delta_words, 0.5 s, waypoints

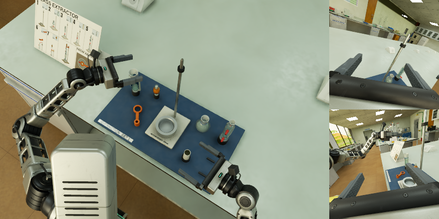R 118 875 291, -78 7 62, 62 -3 79, 110. L -90 810 616, 93 12 35, 36 -14 -92, 110. Camera 1193, 2 88 48, 100 -3 0

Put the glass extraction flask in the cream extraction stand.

R right 0 tipaway 0 L left 42 down 135 away 63 tipnear 12 ccw 22 tipleft 27
